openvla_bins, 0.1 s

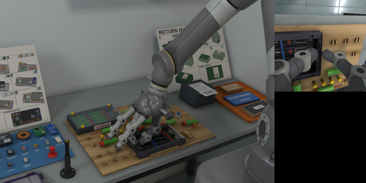R 5 161 1097, -32 91 27, -79 -11 -60, 6, tips 0 -17 176, 30 95 176, 0 13 178, -30 95 176. Camera 720, 7 -88 -47

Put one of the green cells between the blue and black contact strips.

128 127 128 128 128 128 19 128 128 128 128 130 126 128 129 128 128 132 125
